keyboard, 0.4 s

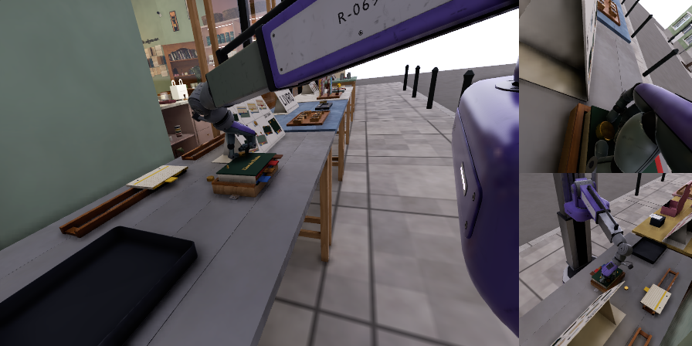R -85 244 735, 0 100 0, 70 0 71, 14, tips 17 24 104, 17 70 106, 7 36 86, -8 32 78, -18 32 70. Base. Camera 1107, -5 39 92, 99 12 0

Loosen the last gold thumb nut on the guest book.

> f2 q4 x8 thumb 0 1 0 index 0 -4 -1
